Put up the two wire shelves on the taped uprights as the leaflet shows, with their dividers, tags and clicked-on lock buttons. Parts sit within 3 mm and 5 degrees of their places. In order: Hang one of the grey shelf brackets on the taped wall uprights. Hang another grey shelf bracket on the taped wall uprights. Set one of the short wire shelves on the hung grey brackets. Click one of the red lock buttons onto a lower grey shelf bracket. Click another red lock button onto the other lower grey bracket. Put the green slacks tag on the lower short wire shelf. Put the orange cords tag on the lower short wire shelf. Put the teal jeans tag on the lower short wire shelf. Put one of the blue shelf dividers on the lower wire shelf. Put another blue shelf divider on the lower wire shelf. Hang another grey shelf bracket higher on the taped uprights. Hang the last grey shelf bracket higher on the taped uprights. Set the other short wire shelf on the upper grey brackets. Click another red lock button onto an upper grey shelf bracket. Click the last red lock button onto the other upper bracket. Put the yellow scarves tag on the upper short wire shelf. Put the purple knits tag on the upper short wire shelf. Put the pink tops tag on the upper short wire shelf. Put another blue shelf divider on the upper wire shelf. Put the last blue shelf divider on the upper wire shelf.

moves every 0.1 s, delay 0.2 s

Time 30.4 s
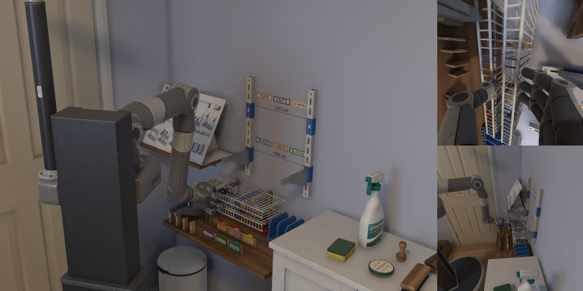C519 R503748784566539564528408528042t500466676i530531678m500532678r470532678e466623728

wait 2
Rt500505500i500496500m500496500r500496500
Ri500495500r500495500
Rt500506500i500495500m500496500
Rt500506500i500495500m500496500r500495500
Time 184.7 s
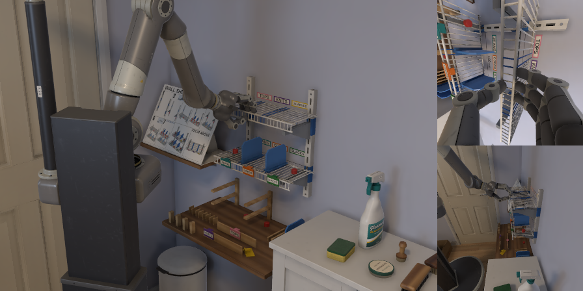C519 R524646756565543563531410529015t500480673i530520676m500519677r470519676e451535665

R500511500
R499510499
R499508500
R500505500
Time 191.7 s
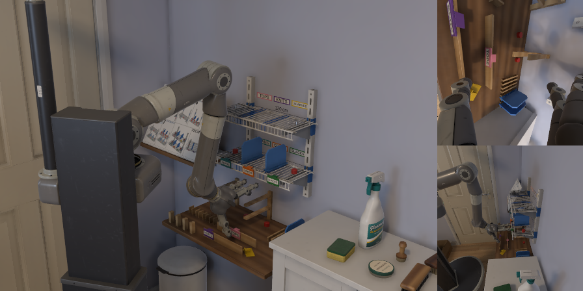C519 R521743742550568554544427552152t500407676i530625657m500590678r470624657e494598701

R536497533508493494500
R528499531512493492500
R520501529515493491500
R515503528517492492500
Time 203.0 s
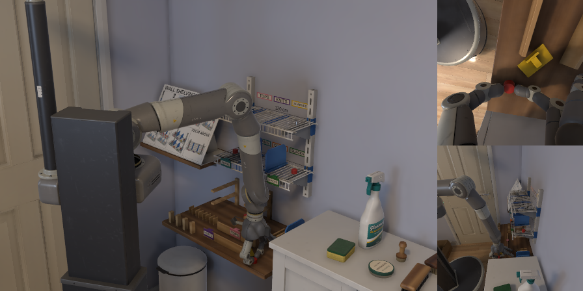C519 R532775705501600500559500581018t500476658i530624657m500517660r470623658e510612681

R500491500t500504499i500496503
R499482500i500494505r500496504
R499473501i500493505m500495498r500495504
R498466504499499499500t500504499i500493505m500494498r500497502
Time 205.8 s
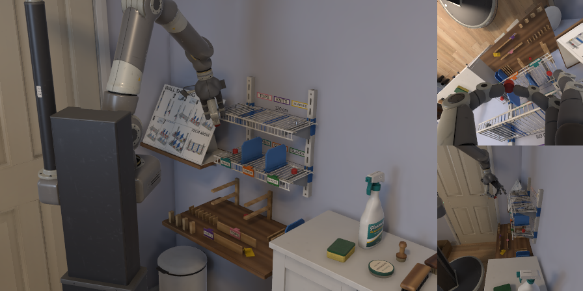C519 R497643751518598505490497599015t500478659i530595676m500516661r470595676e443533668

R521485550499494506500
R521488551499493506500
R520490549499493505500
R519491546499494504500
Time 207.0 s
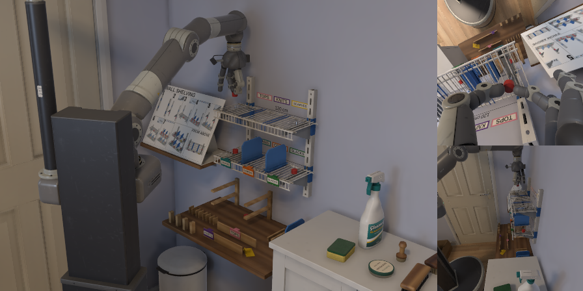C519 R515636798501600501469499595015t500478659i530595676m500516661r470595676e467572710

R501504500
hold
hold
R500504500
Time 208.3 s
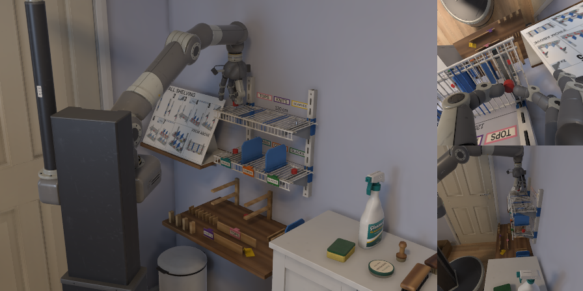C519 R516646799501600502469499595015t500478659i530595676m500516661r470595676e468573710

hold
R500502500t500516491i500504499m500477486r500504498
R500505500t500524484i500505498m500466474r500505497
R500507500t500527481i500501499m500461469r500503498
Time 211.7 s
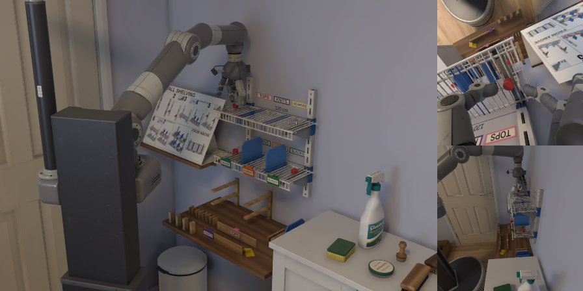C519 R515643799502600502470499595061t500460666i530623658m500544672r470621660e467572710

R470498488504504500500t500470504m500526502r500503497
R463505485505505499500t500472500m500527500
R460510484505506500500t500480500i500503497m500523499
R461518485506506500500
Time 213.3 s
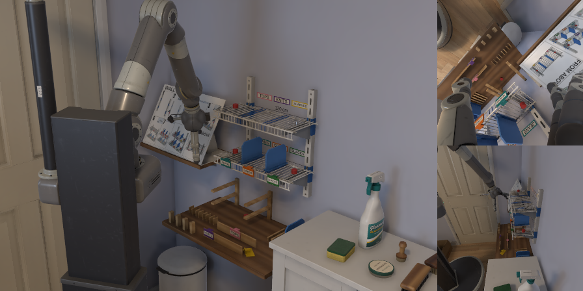C519 R477688775510592538507461592152t500407676i530622659m500590678r470625657e451546691

R498542482508509499500
R498542483508509499500
R498543483508509499500
R499543483508510499500
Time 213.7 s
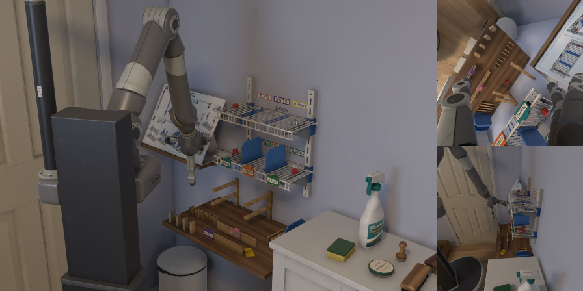C519 R475709767517586548521449584152t500407676i530622659m500590678r470625657e452554702

R500543484508510498500
R502543487508511498500
R506544490508512498500
R515540497508512498500
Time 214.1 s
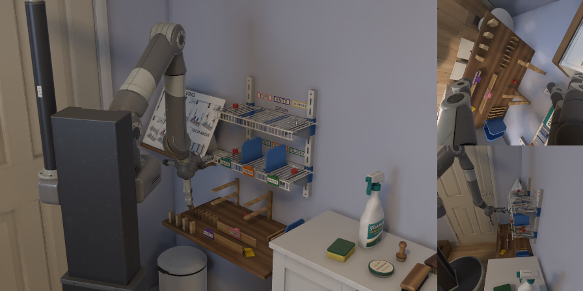C519 R476725761526580553532441574152t500407676i530622659m500590678r470625657e457571715

R524535505508512498500
R531527512508513498500
R535519517509513498500
R537513519509513497500
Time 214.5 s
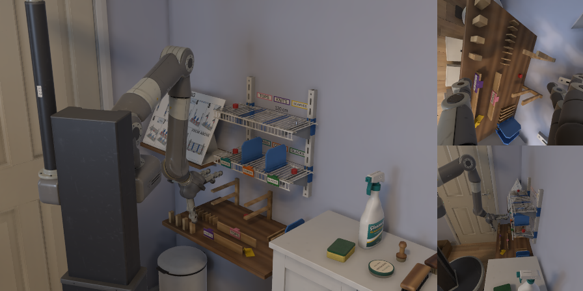C519 R487742763541572557544430557152t500407676i530622659m500590678r470625657e464591723

R538509519509512497500
R536504520510511497500
R534500520511511496500
R531499521511511495500
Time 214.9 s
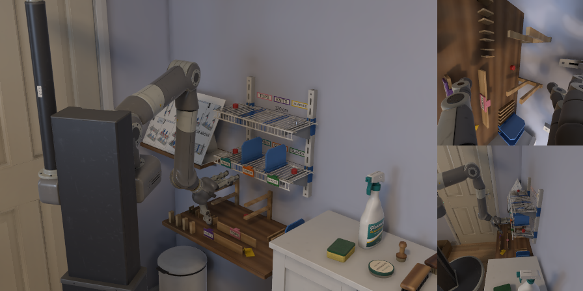C519 R504745771554561558549422537152t500407676i530622659m500590678r470625657e468603724

R528499521511511494500
R525498521511510494500
R523498521512509494500e503527502
R522498521512509494500e503527501
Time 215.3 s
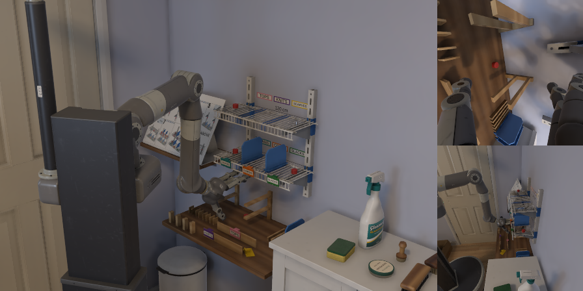C519 R515744779566549557548414518152t500407676i530622659m500590678r470625657e470613726

R521498519511509494500
R517497516508507495500
R511497511506505496500
R505498506
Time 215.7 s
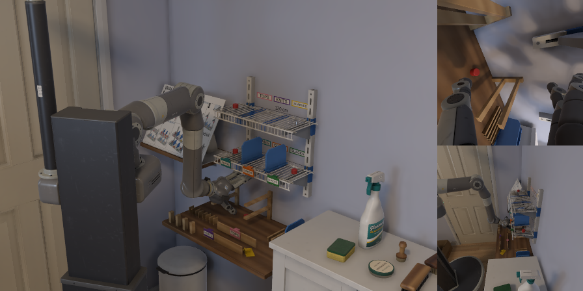C519 R525743787577534554541409499152t500407676i530622659m500590678r470625657e470623726

R501500502501501499500
R500499501
hold
hold
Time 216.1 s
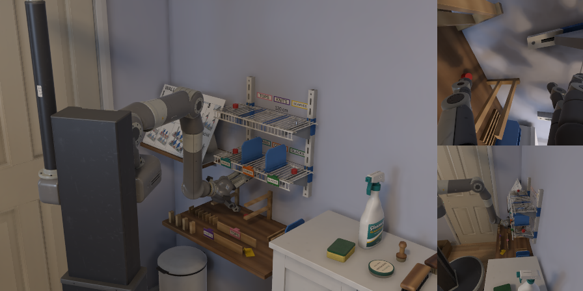C519 R526742788579531553539408495152t500407676i530622659m500590678r470625657e469626726

R504502503
R508504506
R512507508
R515508510
R516508511
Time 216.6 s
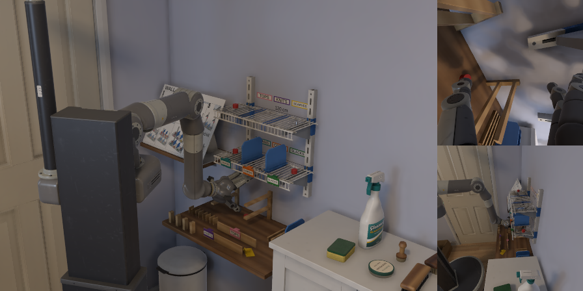C519 R529744790579531553539408495152t500407676i530622659m500590678r470625657e470628726

R514508510
R509508506
R504508502
R501505500
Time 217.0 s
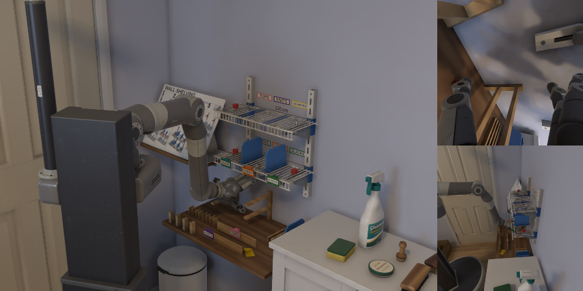C519 R535747794579531553539408495152t500407676i530622659m500590678r470625657e470634725

hold
R499503495499500501500
R498502489498500503500t500496498
R497502479497500504500
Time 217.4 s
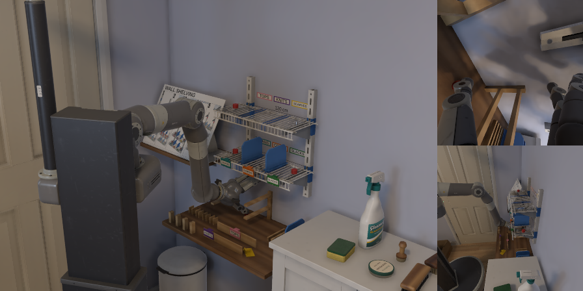C519 R536749794579531553539408495152t500410677i530623659m500590678r470625657e471635725

R496502472496500505500t500494497
R495503467496500505500t500494497
R495502466496500505500
R498503466495500507500t500493496
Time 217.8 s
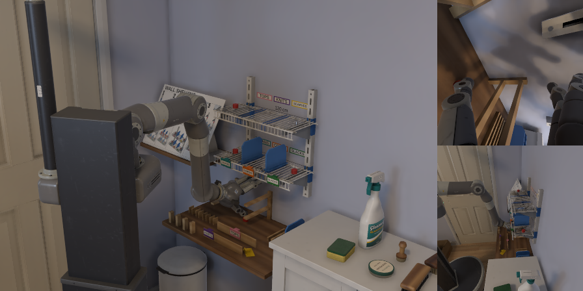C519 R534749785577538552545411499152t500410677i530623659m500590678r470625657e474627724

R503504468493500508500t500493496e516479489
R511505470492500509500t500492496e516479488
R520505472492500510500t500492497e517479486
R525505472494500508500t500492497e518486485
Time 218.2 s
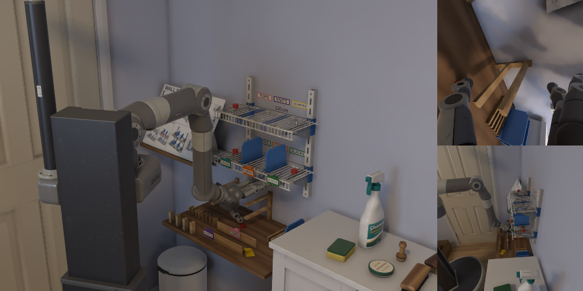C519 R535750771571551548556417506152t500409676i530623659m500590678r470625657e480618720

R526504471e519494484
R525504469498500500500e519501484
R525504468
R524504467
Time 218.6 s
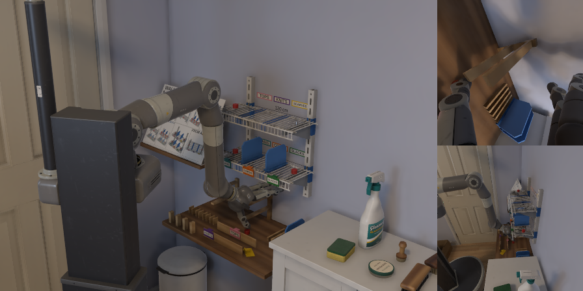C519 R544751761567559546562422509152t500406675i530623659m500590678r470625657e488613712

R522504466t500496498
R520504464
R518504463
R513504462t500497498
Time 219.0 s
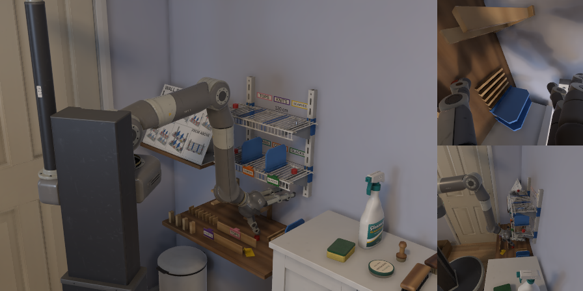C519 R553751747566559546563423509152t500406675i530623659m500590678r470625657e495612705

R509504462t500497499
R503504461
R498503460
R491503462499500499500
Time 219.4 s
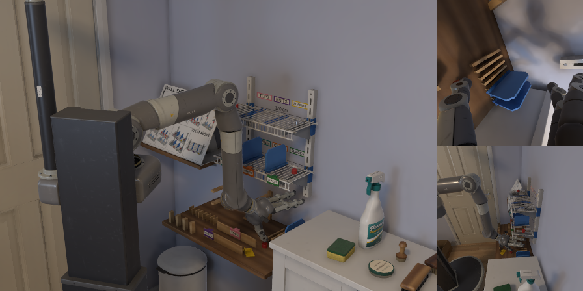C519 R558751732567559546562422509152t500408676i530623659m500590678r470625657e501612697

R484503465
R478503467t500494497
R475503470
R477503476
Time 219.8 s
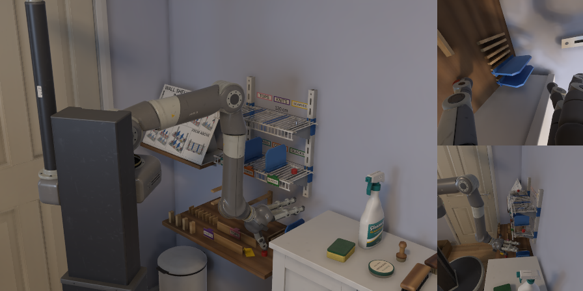C519 R553751717567559545562422510152t500409677i530623659m500590678r470625657e505612690

R482503482t500493496
R489503490t500492496
R494503495
Rt500491495
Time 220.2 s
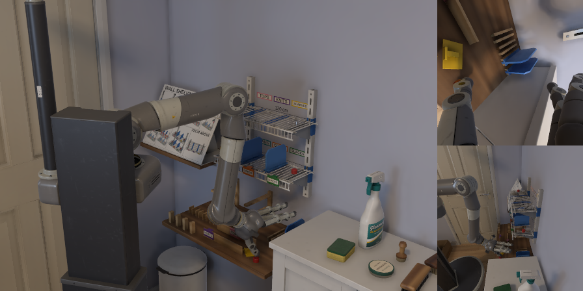C519 R545751707567559545562422510152t500409677i530623659m500590678r470625657e507613687

hold
R500503500t500491495
R500502500t500494497i500502498m500498500
R499497500t500509500m500489500
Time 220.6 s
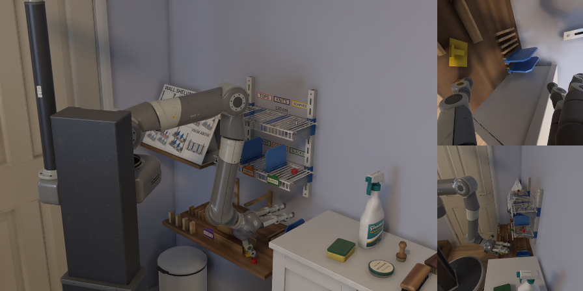C519 R544751707567559545562422510152t500409676i530623659m500590678r470625657e507612687

R499490501t500513500m500488500
R499484502499500500500t500514501m500489500
R498482501498499502500t500510500m500489500
R498486502496498502500t500508500m500488500
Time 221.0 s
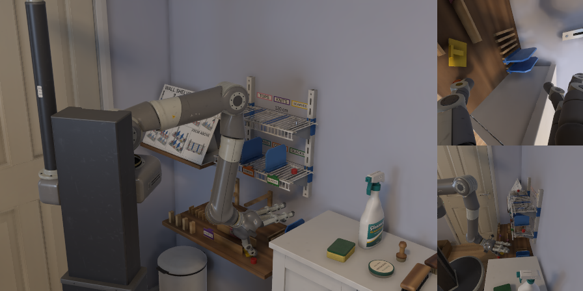C519 R544748707567559545562422510138t500418676i530622659m500579678r470625657e506608687

R497494501494498503500t500507500m500488500
R496499501493498503500t500506500m500488500
R495501501493497503500t500507500m500488500
R496503500493497503500t500508500m500488500
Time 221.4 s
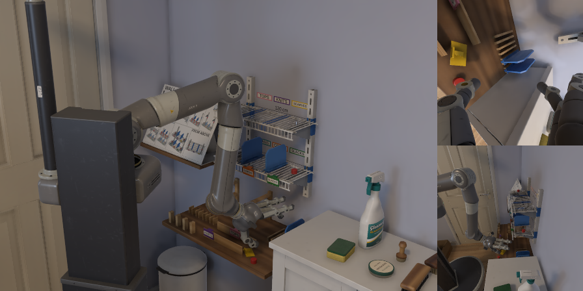C519 R543744708563565542565426517115t500427676i530622659m500565678r470625657e502600691

R496504500493497503500t500509500m500488500
R496504500494497504500t500509500m500488496
R496504500494497504500t500509500m500488490
R497504500493497503500t500509499m500487483
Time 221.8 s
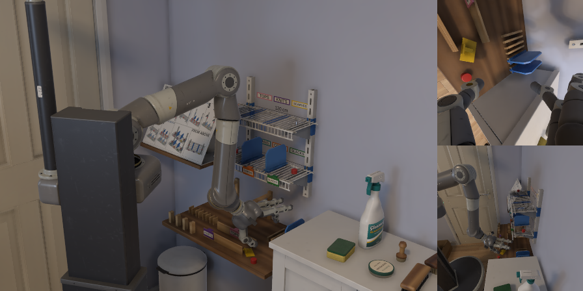C519 R541746708558572538567431528091t500436676i530622659m500550678r470625657e499597695

R496504500493497503500t500510499m500489486
R496504500494496504500t500510500m500490492
R497504499494496504500t500512493m500490498
R497505499493497504500t500512488m500495499
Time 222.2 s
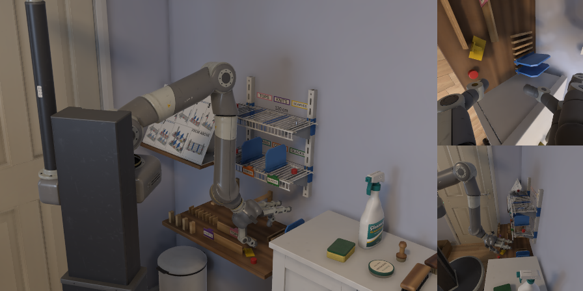C519 R539748708552578534569438537064t500446676i530622659m500533661r470625657e496595698

R496505500493497504500t500512485m500496500
R496504500494496504500t500512488m500498500
R496504499494496504500t500509493
R497504499494496504500t500507497
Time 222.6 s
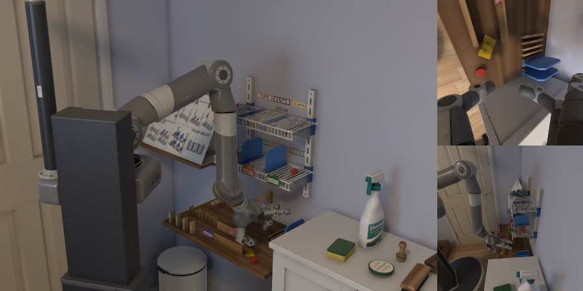C519 R537750707545584529570446547041t500462663i530622659m500526660r470625657e494594700

R497504500494496504500t500505500
R496504499495496504500t500494503m500498499
R497504499495497505500t500503500i500504496m500499500
R497505499494497505500
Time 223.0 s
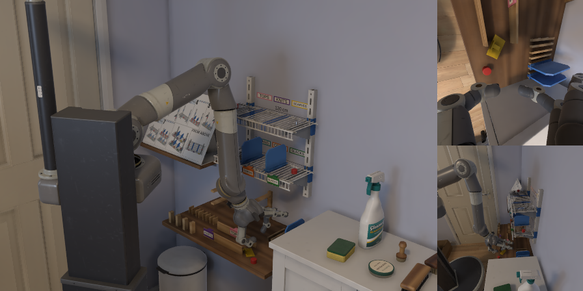C519 R535752707537590523570456557032t500469658i530622659m500525660r470625657e493593701

R497504499494496504500m500501501
R497504499495495504500
R498504499495496505500
R497504499495496506500t500501500
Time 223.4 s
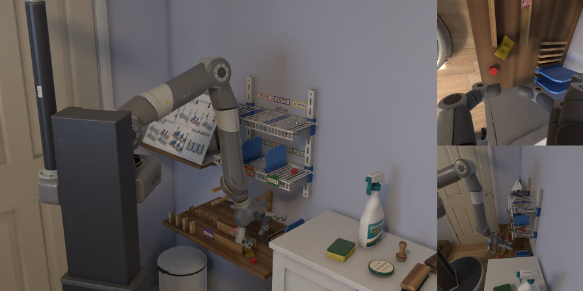C519 R534754707531593518569465563029t500472658i530622659m500524660r470625657e493593700

R497504499495496505500
R497504498495496505500
R498504499496496505500
R499504499496496505500
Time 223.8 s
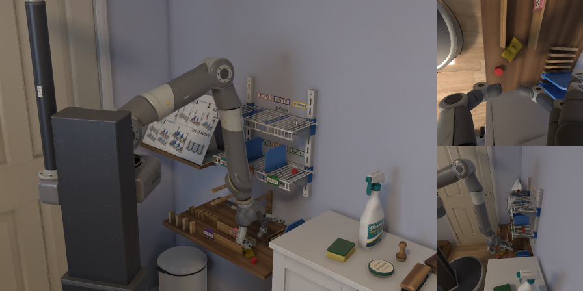C519 R533756706523597513567475570029t500473658i530622659m500525660r470625657e496593696

R498504499496496506500
R497504499496496506500
R499505498496496506500
R499506499496496506500
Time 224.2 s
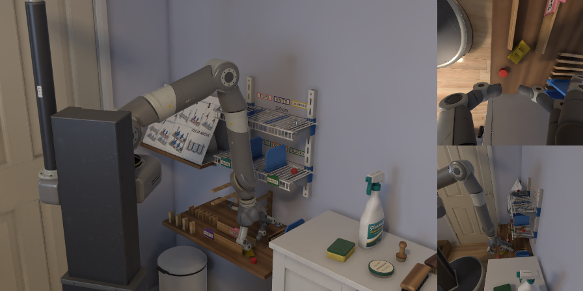C519 R532758705514599508564485575029t500473658i530622659m500525660r470625657e502594689

R500507499496496506500
R501509500497497506500
R501512499497497506500
R501514499
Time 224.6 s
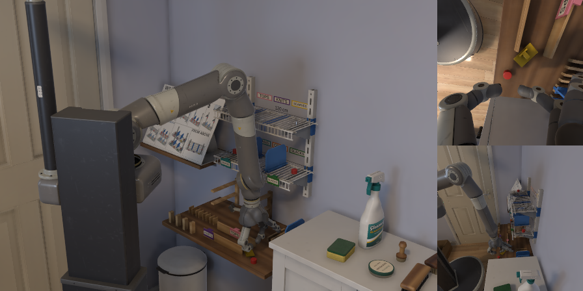C519 R531761705503600502560497580029t500473658i530622659m500525660r470625657e507599680

R500516500
R500512501
R500505500500500500500
hold
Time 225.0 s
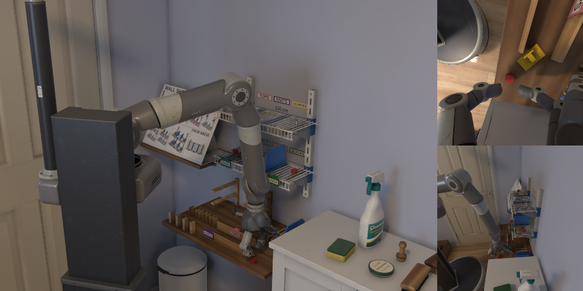C519 R531767705500600500559500581029t500473658i530622659m500525660r470625657e510605679

hold
R499504501
R499509501
R499512500
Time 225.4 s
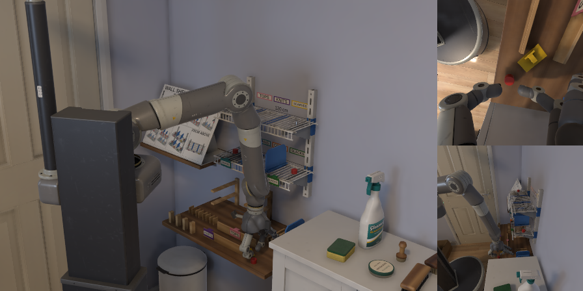C519 R531768704500600500559500581029t500473658i530622659m500525660r470625657e510606679

R500511500
R499511499
R500509500
R500505500
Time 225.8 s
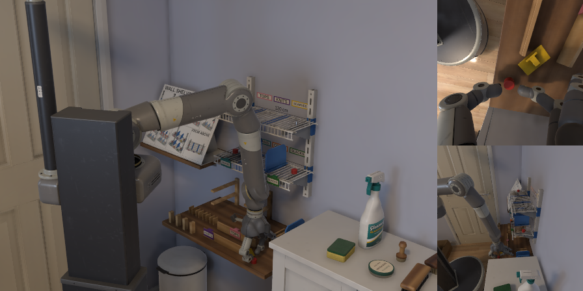C519 R531773705500600500559500581029t500473658i530622659m500525660r470625657e510611680

R500502500
hold
hold
Rt500504500i500503498m500495500
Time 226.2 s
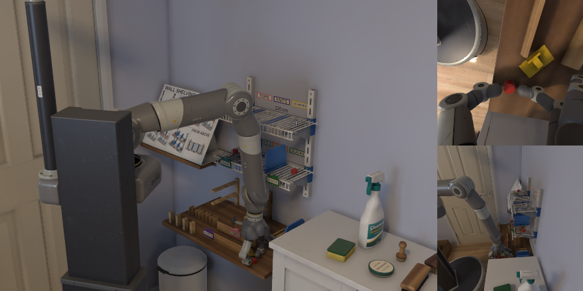C519 R531775705500600500559500581029t500473658i530622659m500525660r470625657e510612681

R500501500t500505500
Rm500494499
Rt500504500m500494499
Rt500499500m500498500
Rt500501499i500498501m500496498r500498502
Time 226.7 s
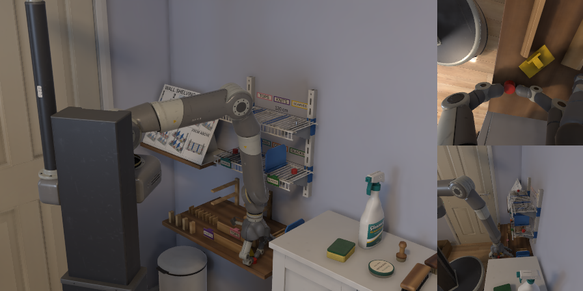C519 R531775705500600500559500581019t500477658i530624657m500520660r470625657e510612681

Ri500494505r500494505
R500499500t500503499m500495498r500493506
R500491500t500503499i500496504r500493505
R499482500i500495504r500494505e499483496
